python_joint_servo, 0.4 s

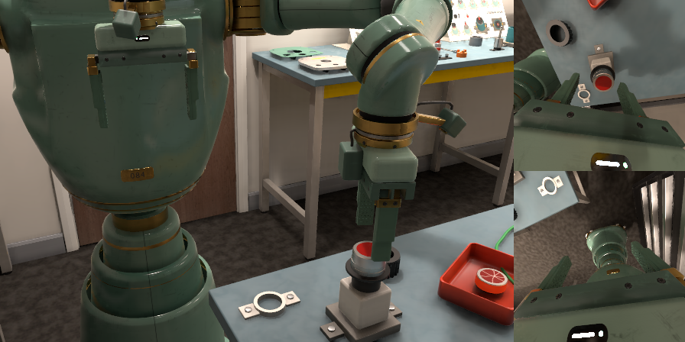R joints 127 10 -97 111 144 -95 125, 349 19 238, 0 0 -100, 0 -100 0, 110. L joints 105 41 -100 83 127 -102 148, 567 257 133, 0 0 -100, 97 -25 0, 70. Torso joints 287. Camera 1022 -23 453, -87 26 -42, 28 96 0
right.servo_j([2.223, 0.174, -1.690, 1.939, 2.511, -1.652, 2.190])
right.gripper.move(0.110)
left.servo_j([1.840, 0.720, -1.746, 1.456, 2.212, -1.776, 2.592])
left.gripper.move(0.070)
torso.move(0.287)

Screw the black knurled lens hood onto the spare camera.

left.servo_j([1.875, 0.974, -1.765, 1.742, 2.192, -1.786, 2.628])
